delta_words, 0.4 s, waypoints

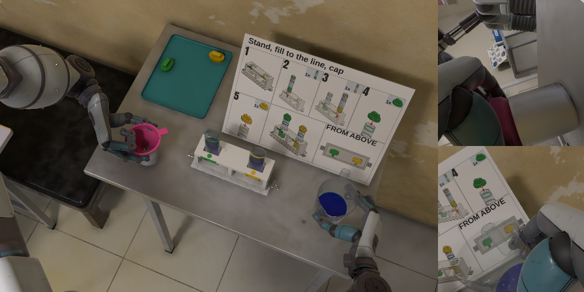R 282 1210 397, -51 48 71, 80 -3 60, 83, tips 20 5 153, 29 113 158, 5 105 154. L -194 1194 562, 94 29 -16, 16 4 99, 45, tips 21 -12 153, 21 -101 155, 9 -55 83. Camera 1281, 0 91 42, 100 1 0

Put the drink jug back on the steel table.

R right 1 down 16 near 2 tipaway 0 close 15t503538496i500487501m500488498 L down 4 tipaway 0 close 7t501495500i500504500m500500503
